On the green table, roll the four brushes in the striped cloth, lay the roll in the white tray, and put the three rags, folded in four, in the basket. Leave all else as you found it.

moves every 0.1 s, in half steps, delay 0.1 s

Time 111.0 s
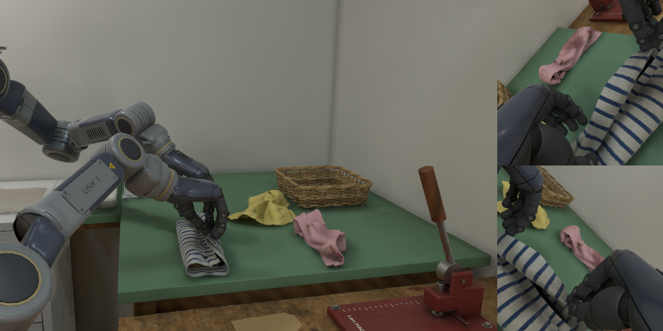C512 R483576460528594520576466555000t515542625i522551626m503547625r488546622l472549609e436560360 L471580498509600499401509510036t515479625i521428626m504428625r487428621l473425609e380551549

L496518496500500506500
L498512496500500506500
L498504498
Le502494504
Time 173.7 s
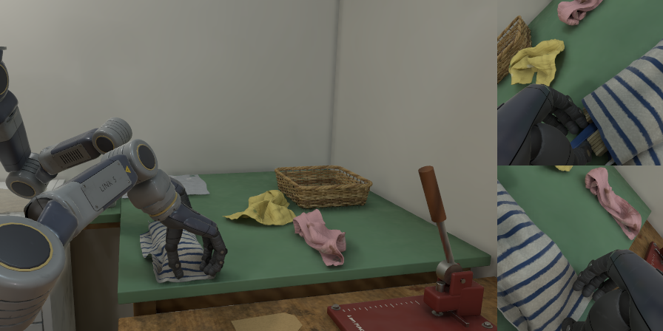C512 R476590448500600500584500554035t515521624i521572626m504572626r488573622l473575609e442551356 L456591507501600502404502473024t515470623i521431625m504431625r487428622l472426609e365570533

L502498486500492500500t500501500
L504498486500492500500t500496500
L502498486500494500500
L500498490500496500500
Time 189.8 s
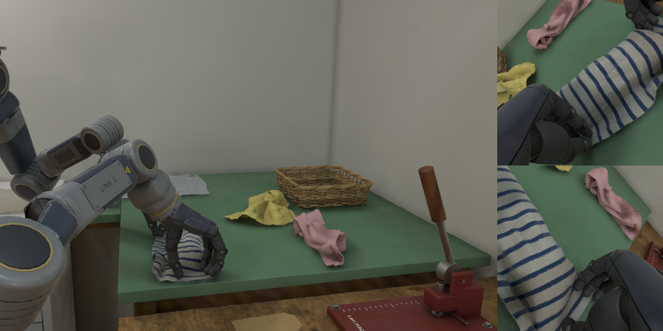C512 R476590448500600500584500554035t515522624i521572626m504572626r488573622l473575609e442551356 L453589492500600500400500491000t515458625i521448626m504450625r487449622l472447609e368572530

L498510500t501495499e494498502
L498508500t501485496i499508497m501506499r500504500l500504500
L498504500t503470489i498515494m501510497
Lt506458478i497522489m501513494
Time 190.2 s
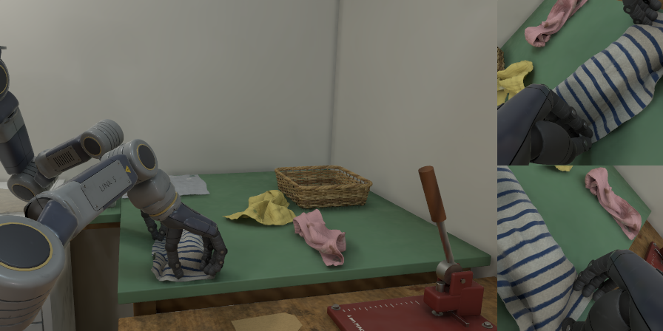C512 R476590448500600500584500554035t515522624i521572626m504572626r488573622l473575609e442551356 L453591492500600500400500491000t514457625i521448626m504450625r487450622l472448609e367572530

L498500500t507459477i498524488m501512493
Lm501513493
hold
hold
Lt506463478
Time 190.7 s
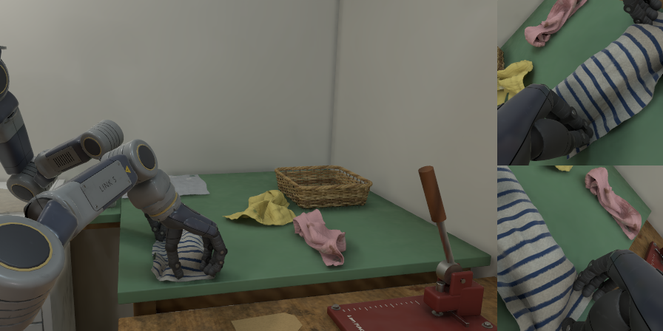C512 R476590448500600500584500554035t515522624i521572626m504572626r488573622l473575609e442551356 L453591492500600500400500491000t514452624i522448626m505452626r487453622l472451609e367572530

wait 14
L494500500
L488500498
L486500498
L486500498
L486500500
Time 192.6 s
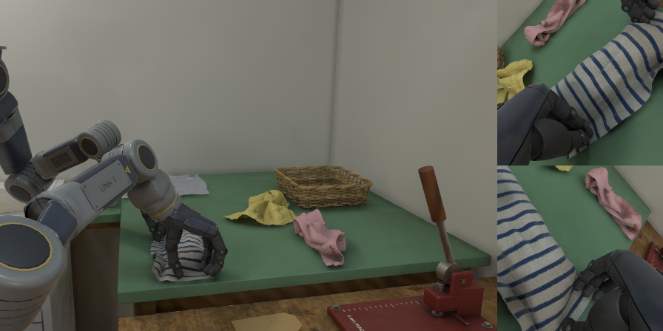C512 R476590448500600500584500554035t515522624i521572626m504572626r488573622l473575609e442551356 L451591491500600500400500491000t514452624i522448626m505452626r487453622l472451609e365572530

L486500500
L486500500
L486500498
L486500498
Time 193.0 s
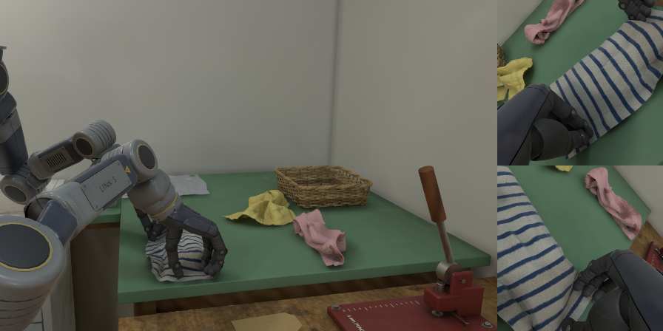C512 R476590448500600500584500554035t515521624i521572626m504572626r488573622l473575609e442551356 L448591491500600500400500491000t514452624i522448626m505452626r487453622l472451609e363573529

L486500498
L486500498
L486500498
L486500500
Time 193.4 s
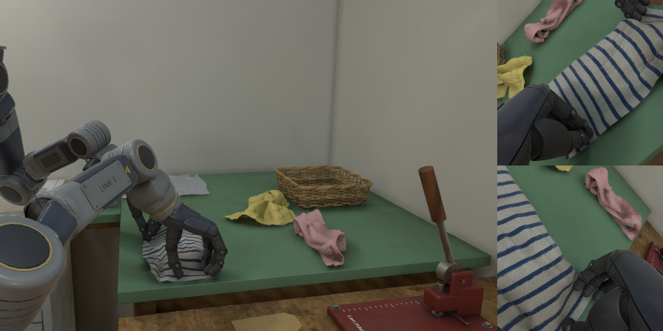C512 R476590448500600500584500554035t515521624i521572626m504572626r488573622l473575609e442551356 L446591491500600500400500491000t514451624i522448626m505452626r487453622l472451609e360573529

L488500500
L492500500
hold
hold
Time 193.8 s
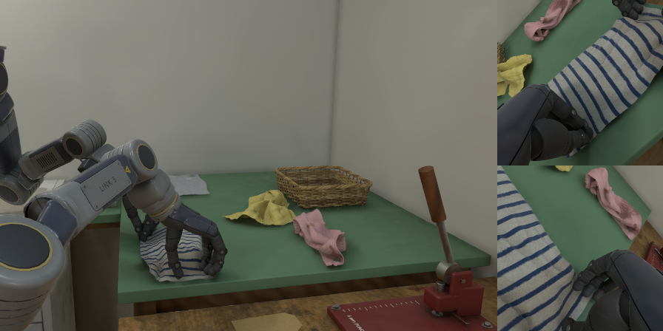C512 R476590448500600500584500554035t515521624i521572626m504572626r488573622l473575609e442551356 L444591491500600500400500491000t514451624i522448626m505452626r487453622l472451609e358573529

hold
Ri500501499
hold
hold
hold
Ri500500501
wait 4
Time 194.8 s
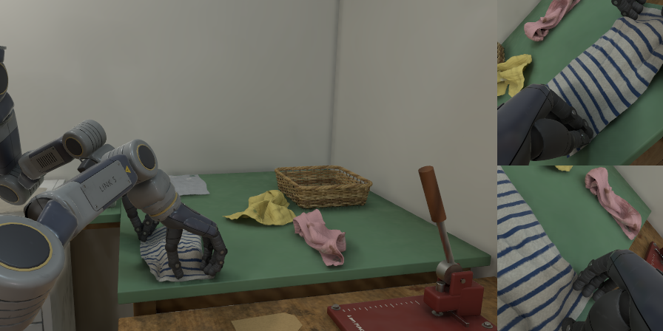C512 R476590448500600500584500554036t515521624i521573626m504572626r488573622l473575609e442551356 L444591491500600500400500491000t514451624i522448626m505452626r487453622l472451609e358573529

hold
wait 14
R498486498 L500488500
R498476500t500496500i500503500m500504500r500504500l500504500 L502474500t506464479i497523489m500512493
R498478502t500488500i500512500m500512500r500512500l500512500e512486502 L504474500500502498500t504477488i498514494m500503497r500494501l499494501
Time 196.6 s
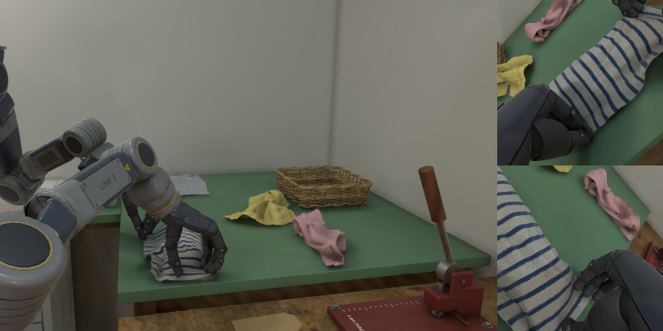C512 R476589448500600500584500554036t515521624i521573626m504572626r488573622l473575609e442551356 L444590491500600500400500491000t514451624i522448626m505452626r487453622l472451609e359573529

R496484504 L508482500498504498500t501506499i499494500m499491500r500487501l498485502
R496486504 L508486502t500524501i501484499m500478501r499480500l499479501
R496488504502500500500 L508488502498502500500t500527500i499481499m499480500r500479500l501484500
R498488504 L508488500498504498500t499522501i499485500m499485500r501487499l502489499
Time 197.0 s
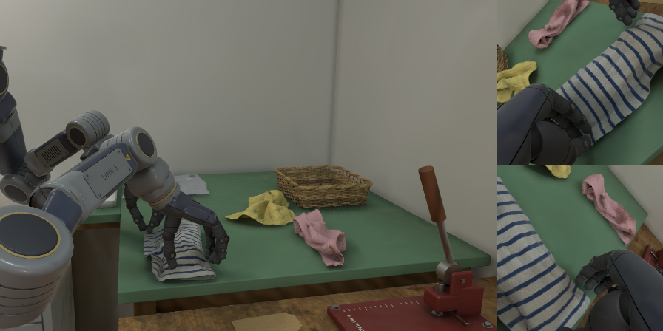C512 R476585449500600500584500555059t515510624i521584626m504584626r488585622l473587609e444548357 L446586491500600499400500493010t515463624i522438626m505438626r487437622l471434611e363572530

R498486504 L508486500t500510500i499493500m499494499r501493499l502493499
R496486504 L508486502l501496499
R496488504 L508488500498502500500r500499500
R496488504 L508488500498504500500
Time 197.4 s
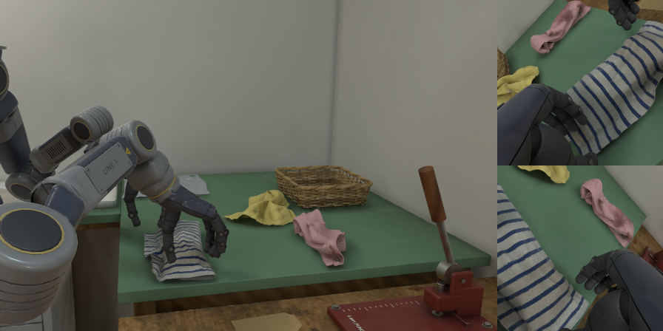C512 R476583450500600501584499555059t515510624i521584626m504584626r488585622l473587609e445548358 L448583491501600498400501495036t515479624i521427626m504428625r487427621l473425609e366571531

R496488504502500502500 L508488500498504498500
R496488504 L508486502498504498500
R496488504t500496500i500504500m500504500r500504500l500504500 L508486500t500503500i500497500m500496500r500497500l500496500
R496492506t500487500i500512500m500513500r500512500l500510497 L510490502500502498500t500512500i500488500m500488500r500488500l500488500
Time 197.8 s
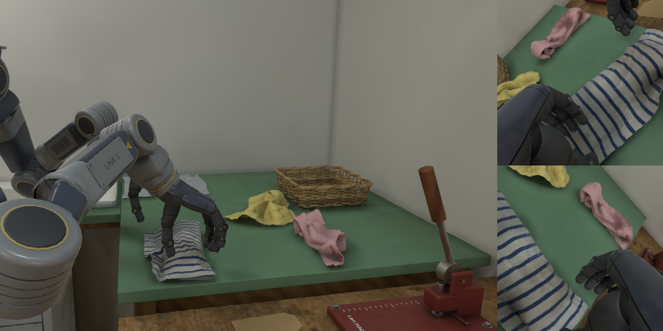C512 R475580451499600502584500554060t515509624i521584626m504584626r488585622l473587609e446547359 L450580492501600497400501498036t515479624i521427626m504428625r487427622l473425609e368570533

R496496508502500500500t500486500i500513500m500514500r500513500l500511496 L512496502498504498500t500520500i500481500m500482500r500484501l500484499
R496496508 L514498502t500522500i500478500m500479500r500481501l500483497
R496496508502498500500 L514498502498502500500m500485500r500485500
R496498508502498500500 L514496502498502500500l500493497
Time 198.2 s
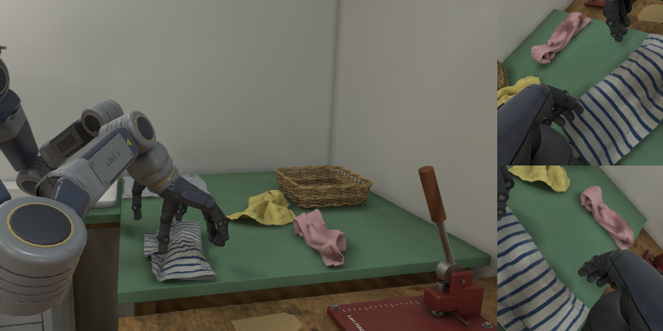C512 R475579453499600503584499555088t515495624i521598626m504598626r488598622l472598605e447547360 L453580492502600496400502500079t515500625i522405626m504407626r487408623l472406607e370569534

R494498508504498500500 L512498502498504500500r500496499
R494496508 L512498502
R496496508 L512496502500502498500
R496498510502500500500 L514496502498504498500
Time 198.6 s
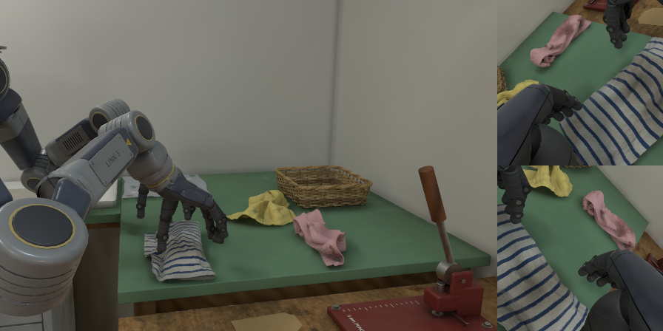C512 R474579455499600504583498556088t515495624i521598626m504599626r488598622l472599605e447547361 L457579493502600494400502502088t515504624i522401626m503402626r487401622l473404607e373567535

R496498510 L514496502
R494496508504498500500e504496502 L514498502498502500500
R494496508 L512498500498504500500
R496498508 L512496502
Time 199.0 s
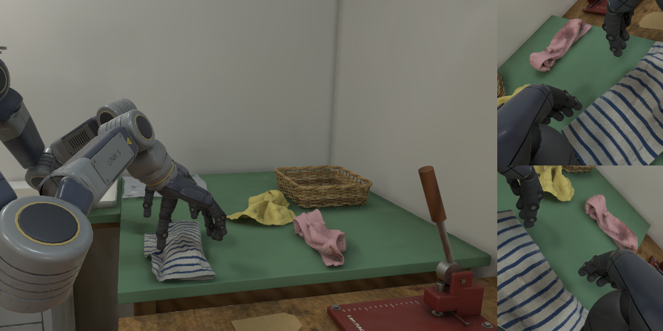C512 R473578457499600506583497556088t515495624i521598626m504599626r488598622l472599605e447547362 L460579493502600493400502505088t515504625i522401626m503402626r487401622l473404607e375567536

R496498508502500500500 L514496502500502498500
R496496508 L514498502498504498500
R494496508502498500500 L514498502
R494496508504498500500 L512496502498502500500e512488510
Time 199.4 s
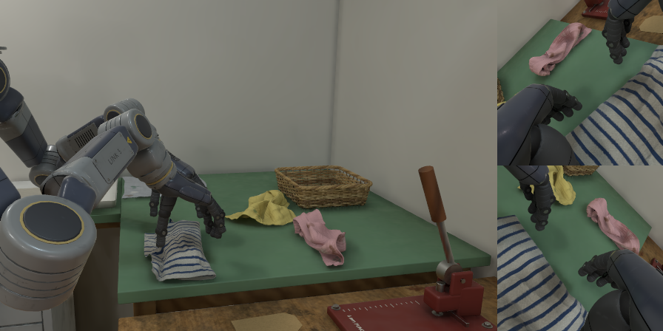C512 R472578459499600508582497557088t515495624i521598626m504599626r488598622l472599605e448547363 L463578494502600492400503507088t515504625i522401626m503402626r487401622l473404607e377565537

R496498508 L512496502
R498498504 L506498500500502498500
hold
hold
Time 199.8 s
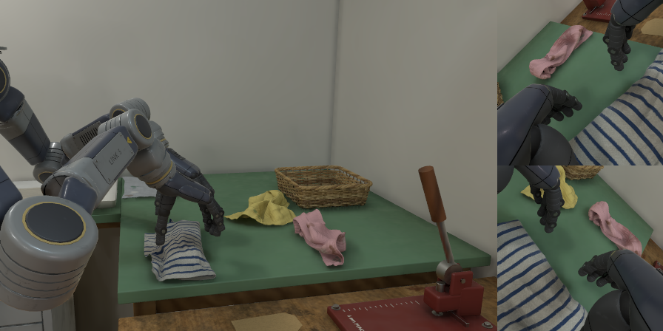C512 R472578461498600509582496557088t515495624i521598626m504599626r488598622l472599605e448548364 L465578494503600491400504508088t515504625i522401626m503402626r487401622l473404607e379564538

R496510500 L498510498
R496522500 L498522498
R496528500 L498528498
R496528498 L498526498
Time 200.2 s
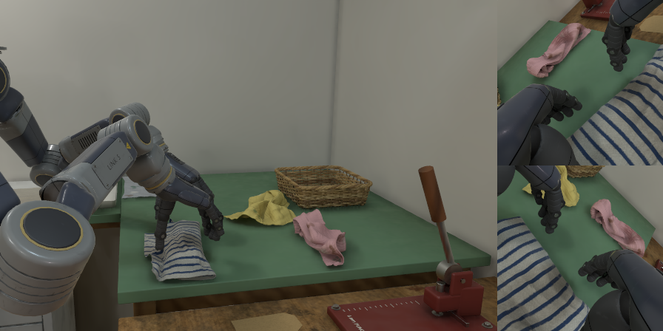C512 R472581461498600509582496557088t515495624i521598626m504599626r488598622l472599605e447549364 L465581494503600491400504509088t515504625i522401626m503402626r487401622l473404607e377565537

R494526500 L498526498
R496524500 L498524498
R498520498 L498520500
R500514498e498500496 L498514500
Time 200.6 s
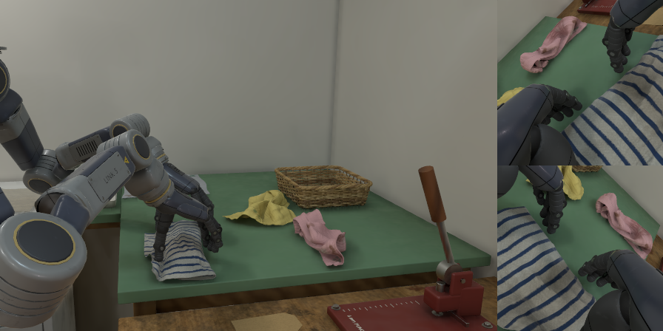C512 R471587461498600509582496557088t515495624i521598626m504599626r488598622l472599605e445552363 L465587494503600491400504509088t515504625i522401626m503402626r487401622l473404607e374568534

R498512500 L498512500
R498512500 L498512498
R498512500 L498512498
R498510498t500504500i500497500m500496500r500497500 L498510500t500496500i499503500m501503500r500504500l499504502
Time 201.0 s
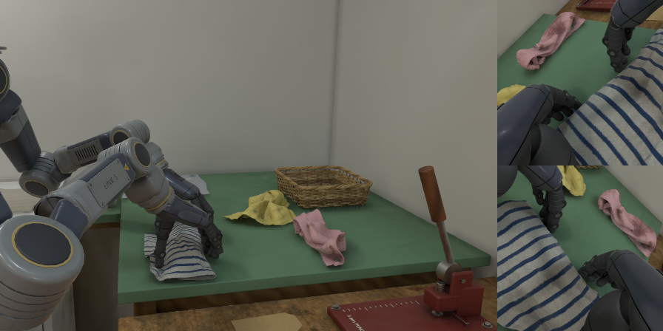C512 R471590461498600509582496557088t515495624i521598626m504599626r488598622l472599605e444553363 L465590494503600491400504509088t515504625i522401626m503402626r487401622l473404607e372570533

R496506498t500512500i500489500m500489500r500489500l500494503 L496506500t500489500i499510500m501511500r500512500l499512503
Rm500489500r500489500 Lt500489500i500510500m500511500l500512502
R496498500t500511500i500490500m500488500r500489500l500493503 L496498498t500489500i500509500m500511500r500512500l500506500
R494498500t500510500i500491500m500495500r500496500l500489502 L494498498t500490500i500509500m500505500r500505500l500502500
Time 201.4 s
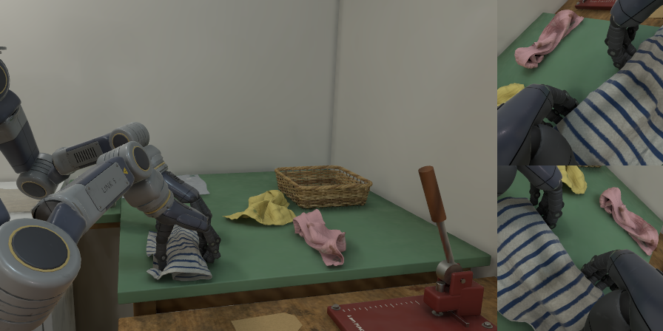C512 R471591461498600509582496557068t515505625i521589626m504588626r488588622l472594608e443554363 L465591494503600491400504509068t515495625i521411626m504412626r487412622l473417609e371570532

R494500498t500504500i500497500m500495500r500495500l500490501 L494500498t500497500i500508500m500505500r500505500
R494500498t500503500i500497500m500496500r500496500l500495500 L494500496t500497500i500502500m500504500l500501500
Rt500501500i500499500m500499500r500494500l500496500 L494500496t500501500m500501500r500504500l500502500
R494500500t500508499i500495499m500498499 L494500498t501493499i500502499m500502499r500504500l500503500
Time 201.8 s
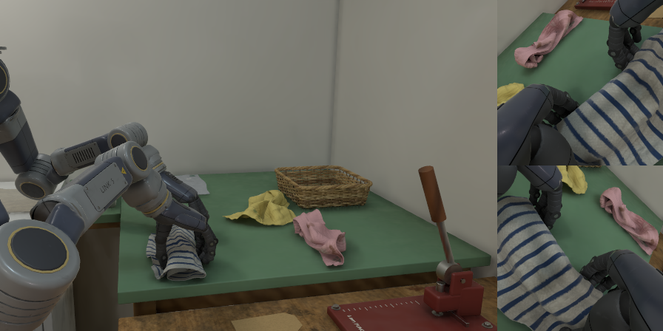C512 R470591460498600509582496557057t515511625i521584626m504582626r488582622l472584609e443554363 L464591493503600491400504509056t515489625i521417626m504418626r487418622l472417609e371570532

Rt501515498i500491499m500497499r500497500l500496500 Lt501486499i500507499m500503499r500504500
R494500498t501518498i500490499m500495499r500497500 L494500498t501482498i500510499m500505499l500503500
R494500498t501517498i500488500m500495500r500497500l500497500 Li500509499m500505499r500504500l500503500
Rt500510499i500491500m500494500r500494500l500495500 L494498498t500492499m500505500r500505500l500505500
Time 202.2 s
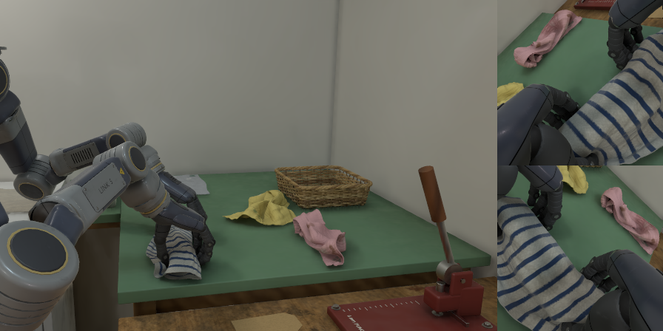C512 R469591460498600509582496557040t516523623i521578625m504578625r488577622l472579609e442554363 L463591493503600491400504509041t516478624i521421625m504422625r487423622l472421609e370571531

R496498498t499503500m500495500r500493500l500493500 L494500498t500498500m500504501r500506500l500506500
Rt499500500m500496500r500493500l500494500 Lt500499500i500506500
R496500498r500495500l500495500 Lt500501500i500505500r500503500l500503500
Rt499502500i500495499m500498500 Lt500498500i500506500m500502500r500502500l500502500
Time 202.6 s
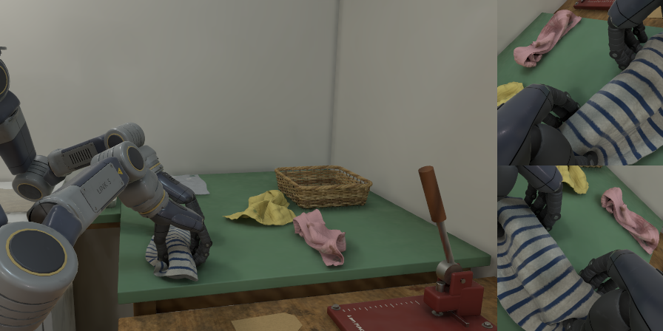C512 R469591460498600509582496557033t516525623i521574626m504572625r488569622l472571609e442555362 L462591493503600491400504508039t516478624i521422625m504426625r487429622l472427609e369571531

Rt500508499i499492499m500497500r500498500l500498500 Lt500491499i500509499m500503499
R498498500t500514497i499490498m500495499 Lt501484497i499511499m500504499r500501500
Rt500514497i500489498r500498500l500498500 Li499512499m500504499r500501500l500501500
Rt500514497i500488498m500496500r500498500l500498500 L498498500t500485497i499512498m500504499r500502500
